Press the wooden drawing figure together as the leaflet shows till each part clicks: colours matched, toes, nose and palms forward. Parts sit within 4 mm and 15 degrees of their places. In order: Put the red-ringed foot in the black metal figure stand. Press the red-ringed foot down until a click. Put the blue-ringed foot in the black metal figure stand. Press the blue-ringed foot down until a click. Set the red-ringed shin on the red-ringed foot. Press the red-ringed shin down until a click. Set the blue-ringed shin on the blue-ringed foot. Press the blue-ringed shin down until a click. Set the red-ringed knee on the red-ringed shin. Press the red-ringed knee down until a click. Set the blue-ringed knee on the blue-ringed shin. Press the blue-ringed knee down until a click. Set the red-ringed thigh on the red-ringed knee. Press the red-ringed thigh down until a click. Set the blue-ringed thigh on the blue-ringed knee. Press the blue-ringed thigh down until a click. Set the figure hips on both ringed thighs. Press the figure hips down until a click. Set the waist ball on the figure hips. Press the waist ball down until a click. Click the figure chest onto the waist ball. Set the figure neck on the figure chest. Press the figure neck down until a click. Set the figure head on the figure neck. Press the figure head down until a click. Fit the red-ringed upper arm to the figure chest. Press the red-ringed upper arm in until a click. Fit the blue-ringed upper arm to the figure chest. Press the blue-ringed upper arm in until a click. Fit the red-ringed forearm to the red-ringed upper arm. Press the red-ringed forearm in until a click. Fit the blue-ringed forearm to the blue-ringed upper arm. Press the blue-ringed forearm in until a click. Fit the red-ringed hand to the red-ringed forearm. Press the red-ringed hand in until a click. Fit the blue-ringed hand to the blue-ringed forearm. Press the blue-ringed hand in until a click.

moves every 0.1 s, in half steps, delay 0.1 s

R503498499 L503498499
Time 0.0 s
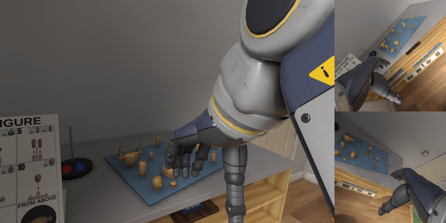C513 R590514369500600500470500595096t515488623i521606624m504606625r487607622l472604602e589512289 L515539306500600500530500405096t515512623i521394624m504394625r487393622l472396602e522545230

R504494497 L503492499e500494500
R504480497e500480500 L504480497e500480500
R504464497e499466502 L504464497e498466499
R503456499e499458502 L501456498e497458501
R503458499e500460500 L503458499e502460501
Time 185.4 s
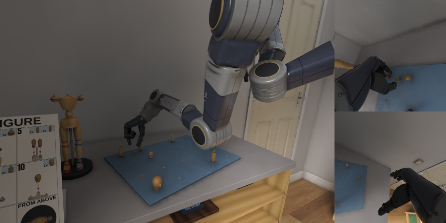C513 R579503458500600499481501598096t515488623i521606624m504606625r487607622l472604602e570501378 L464580442497599487595499470013t515473625i515433626m506456574r490460566l478461559e531537372

L501536497501500502500
L502526496
L502512496
L502504499
hold
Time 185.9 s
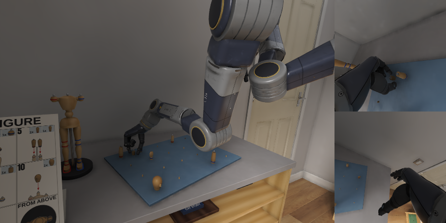C513 R579503458500600499481501598096t515488623i521606624m504606625r487607622l472604602e570501378 L464589441496599487595500470013t515473625i515433626m506456574r490460566l478461559e531538371

hold
Lt500495500i500505500
Lt500494500
Li500506500
Lt500495500i501506500
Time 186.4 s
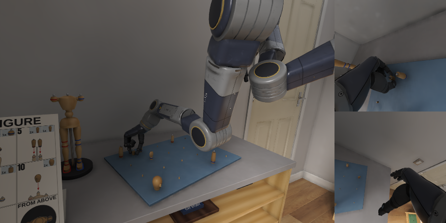C513 R579503458500600499481501598096t515488623i521606624m504606625r487607622l472604602e570501378 L464589441496599487595500470007t515469625i515438626m506456574r490460566l478461559e531538371

Lt500495500i501506500
Lt500499499i500502499
Lt501495498i501506498m500500499
Lt501491496i502510496m500500497r500500497l501500497
Lt501488496i502512496
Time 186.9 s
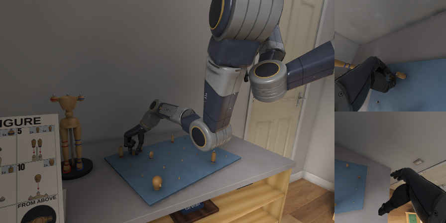C513 R579503458500600499481501598096t515488623i521606624m504606625r487607622l472604602e570501378 L464589441496599487595500470003t515467624i516441626m506456574r490460566l478461559e531538371

Lm500500497r500500497
Lm500500497r500500497l501499498
Lt501489497m500500497l501499498
Lm500500497r500500497l500500498
L502496496t501490498i501509497m500500497r500500497l500500498
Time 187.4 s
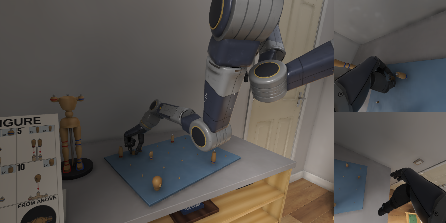C513 R579503458500600499481501598096t515488623i521606624m504606625r487607622l472604602e570501378 L464589441496599487595500470003t515467624i516442625m506456569r490460561l479460555e531538371

L502484496t501492498i501507498m500500497l500500498
L501472497t501494498i501506498m500500497r500499498l500499498
L497462495t501495499i501505499
L491456494500502500500i501504499r500498500l500499500
L485448488t501496499m500500501l500500501
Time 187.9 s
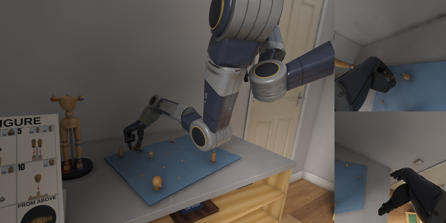C513 R579503458500600499481501598096t515488623i521606624m504606625r487607622l472604602e570501378 L463581441496599487595500469003t515467624i516441626m506456565r490459558l478459552e531538371

L480442484500504500500m500500502r500499502l500500502
L475434483i500504499m500501503r500500502
L471428480500506500500t500497499i500503499
L466422476499508503500m500500502r500501501l501501501
L462416474499508503500e488486526
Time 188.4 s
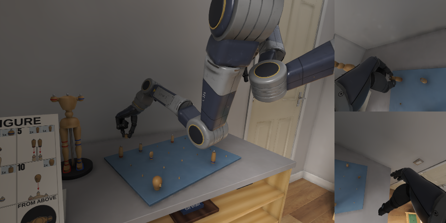C513 R579503458500600499481501598096t515488623i521606624m504606625r487607622l472604602e570501378 L454563436494599487593501464003t515467624i516441626m507456568r490458560l478460554e528536374

L460412474500508500500r500500501
L458412472500508500500m500500501l500500501
L455412470501508502500
L454414468501508502500
L452416466501508502500
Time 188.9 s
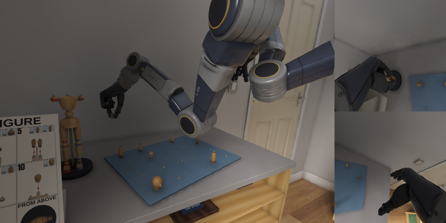C513 R579503458500600499481501598096t515488623i521606624m504606625r487607622l472604602e570501378 L441539428493599488590501457004t515467624i516441626m507456569r490459561l479460556e520530383

L451418467501510502500
L451420467498510501500
L450424466500508500500
L450434466501506502500
L451444467501506502500
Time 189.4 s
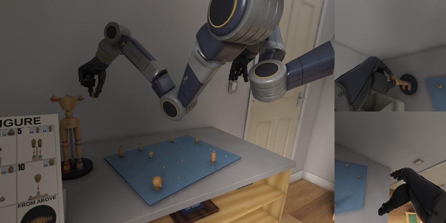C513 R579503458500600499481501598096t515488623i521606624m504606625r487607622l472604602e570501378 L428519420492599489587502450004t515467624i516441626m507456569r490459561l479460556e509521389

L454454468501506502500
L456466468
L458482472501502502500
L463494476501502502500
L473504479
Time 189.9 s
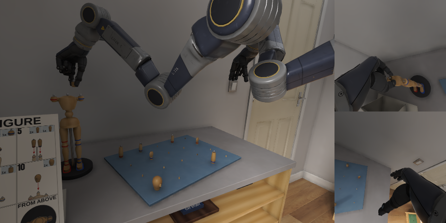C513 R579503458500600499481501598096t515488623i521606624m504606625r487607622l472604602e570501378 L415511412490599490585503447004t515467624i516441626m507456569r490459561l479460556e497512391

L481510486
L492508491
L500502496
hold
hold
Lt501495499i500505498r500501501
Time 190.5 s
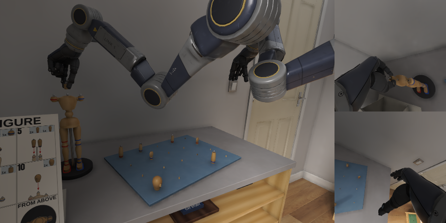C513 R579503458500600499481501598096t515488623i521606624m504606625r487607622l472604602e570501378 L411513410490599490585503447004t515467624i516441626m507456569r490459561l479460556e494512389

Lt501491498i501509497m500500499r500500499l500500499
Lt502488497i502511497m500500497r500500497l500499498
L503498498500502500500i502511497
Li502511496m500500497r500499497l501499498
L503496498500500500500m500500497l500499498
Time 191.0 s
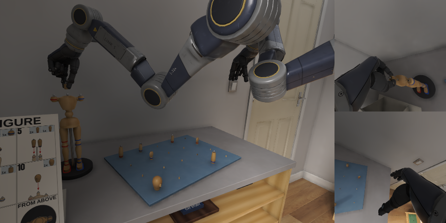C513 R579503458500600499481501598096t515488623i521606624m504606625r487607622l472604602e570501378 L411513410490599490584503446002t516466624i516442626m507456567r490459559l478459554e494512389

L503498498r499499498l500499498
L503506498499500498500
L504514500m500499498r499499498l500500499
L503516498
L503514498
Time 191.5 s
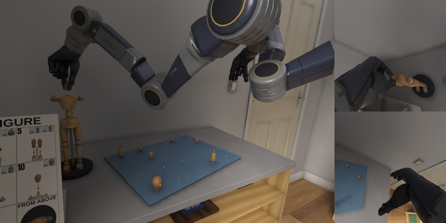C513 R579503458500600499481501598096t515488623i521606624m504606625r487607622l472604602e570501378 L411515410491599490584502446003t516466624i516442625m507455563r490457556l478458551e495513388

L503512498
L503508498
L503508498
L502508499
L502504499
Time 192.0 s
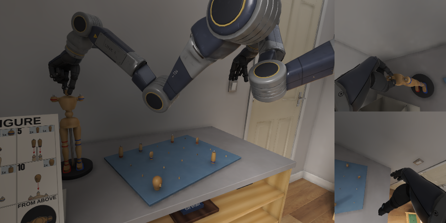C513 R579503458500600499481501598096t515488623i521606624m504606625r487607622l472604602e570501378 L411518410491599490584502446003t516466624i516442625m507455563r489457556l478458551e496515387

L503502498
hold
hold
Lt500494498i500505498
Lt500499500i500500501
Lt500502500i500499500
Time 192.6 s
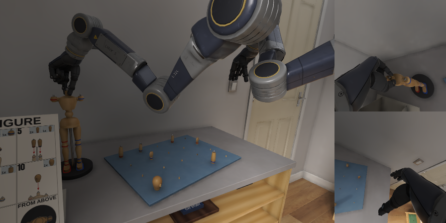C513 R579503458500600499481501598096t515488623i521606624m504606625r487607622l472604602e570501378 L411518410491599490584503446003t516467624i516441625m507455563r489457556l478458551e496515387

Lt500503500i500498500
Lt500504500i500497499
hold
Lt500501500i500497500m500500502r500501502l500500502
Lm500501507r500502506l501502505
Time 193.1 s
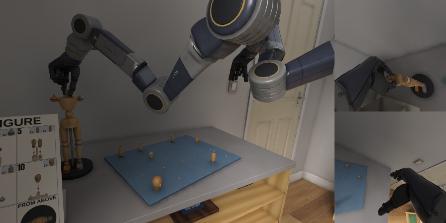C513 R579503458500600499481501598096t515488623i521606624m504606625r487607622l472604602e570501378 L411519410491599490584502446010t516471624i516437625m507455563r490457556l478458551e496515387

L503486498499500498500t499499500i499500500m500501505r500501505l500501503
L503468498498500497500m499501507l501502505
L502466496m499500505r501502503l501501504
L502480496m500500505r501502504l501501503
Ll500500502
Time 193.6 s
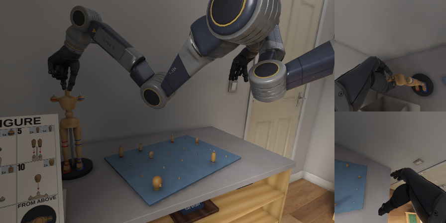C513 R579503458500600499481501598096t515488623i521606624m504606625r487607622l472604602e570501378 L411514410492599489584500446008t515470624i515437625m506456572r490460563l479461558e494512389

Lm500500502r500500502l500500501
Lt500498500r499499502
L503500498t501494499i501505499m500500499r499499500l501500499
Lt500497500i500503500m500500501r500499501l501500500
Lt500498500m500500501
Lt500494499i500505499m500500499r500500499l500500499
Lt500499500i500501500m500500499r499500500l500500501
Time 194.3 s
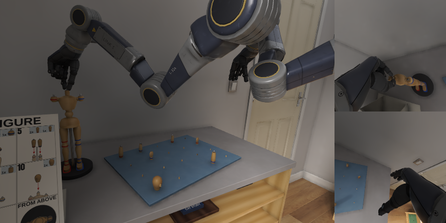C513 R579503458500600499481501598096t515488623i521606624m504606625r487607622l472604602e570501378 L411514410493599489584500446003t515466624i516440625m506457575r490460566l479461559e493511389

Lt500496499i500504499m500500499r500500499l500500499
Lt500501500i500499500m500500501r500500501l500500501
Lt500502501i500499501
L502500499
Lt500497501i500503501
L503504498t500495500i501505500
L503506498t500494500i501506500
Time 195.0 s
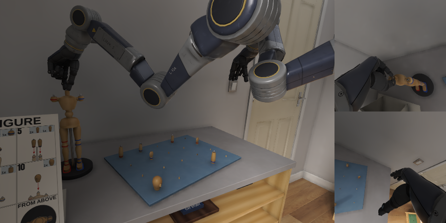C513 R579503458500600499481501598096t515488623i521606624m504606625r487607622l472604602e570501378 L411514410493599489584500446000t515464625i516442626m506457574r490460566l479461560e493511389

L503506498t500497499i500504499
L502514496t501493497i501507497m500500499r500500499l500500499
L501522497t501489496i502511495m500500497r500500497l501500497
L501524497t501487495i502512495
L502524496m500500497r500500497l501499497
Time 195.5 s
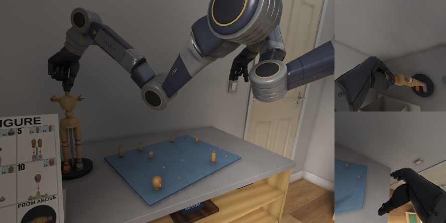C513 R580503458500600500481500598096t515488623i521606624m504606625r487607622l472604602e570501378 L411515410491599490584502446000t515462624i516445625m506456572r490460564l479461558e494513388

Lm500500497r500500497l501500497
Lm500500497r500500497l500500498
Lm500500497r500500497l500500498
L502516499t501494498i501506498m500500499r500500499l500500499
L503504498t500499500i500499500m500500502r500500502l500500501
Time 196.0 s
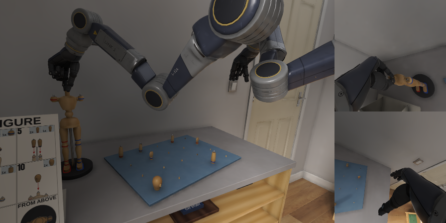C513 R580503458500600499481500598096t515488623i521606624m504606625r487607622l472604602e570501378 L411515410491599490584502446000t515461624i516445625m507456568r490460560l479460554e494513388

L503494498t500501500i500498500m500500502r500500502
L502488499t500503500i500497500
L505480497t500504500i499497500
L515472493
L530480491500498500500m500500502r500500502l501500502
